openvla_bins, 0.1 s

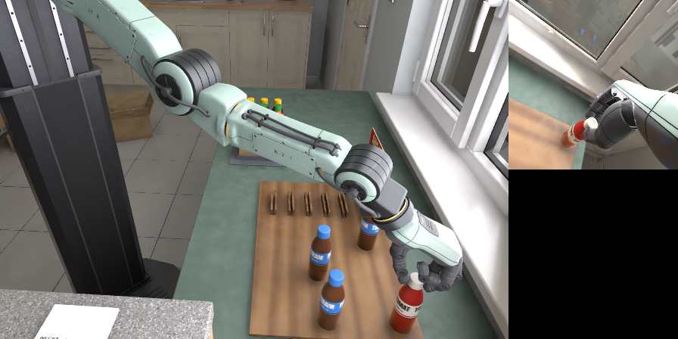R 299 198 669, 4 84 54, 98 8 -19, 21, tips 19 34 149, 31 73 151, 8 75 150, -13 49 80. Base. Camera 1467, 1 -83 -55

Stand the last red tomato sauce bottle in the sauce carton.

128 128 128 128 128 128 7 129 135 126 128 125 127 128 125 127 128 128 126 128 128 128
